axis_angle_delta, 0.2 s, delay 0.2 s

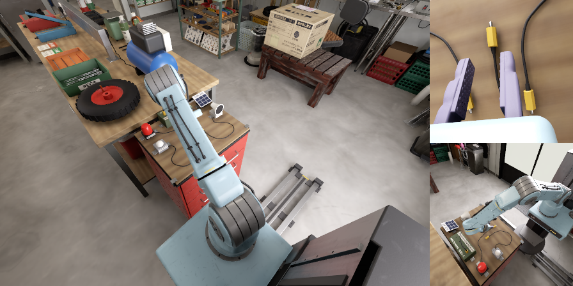R 503 -200 826, -69 5 -72, 8 100 -1, 30. Camera -4 133 1494, 45 -42 -79, -68 -73 0

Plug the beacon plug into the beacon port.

position: -1.1 -0.2 -2.3; rotation: 0.61 0.80 -0.02 0.5
